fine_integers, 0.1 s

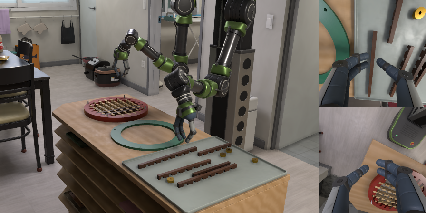R 380 -400 973, 0 0 -100, -50 87 0, 17, tips 0 -17 145, 12 16 146, -12 16 146. L 572 441 916, -1 -1 -100, -3 100 -1, 17, tips 0 17 145, 12 -17 146, -12 -16 146. Base. Camera 1501 1530 1527, -56 -76 -32, -81 58 3
38023,-40047,97346,-8136,30291,30,1673,0,-1749,14550,1151,1623,14641,-1152,1645,14645,57178,44062,91601,403,-31359,88,1657,0,1701,14508,1152,-1713,14619,-1151,-1617,14643,0,0,0

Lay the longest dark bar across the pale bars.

37960,-40115,97335,-8134,30289,42,1726,0,-1723,14585,1152,1577,14654,-1151,1601,14659,57280,44251,91313,468,-31402,14,1636,0,1701,14547,1151,-1695,14622,-1151,-1598,14628,-1,2,-2
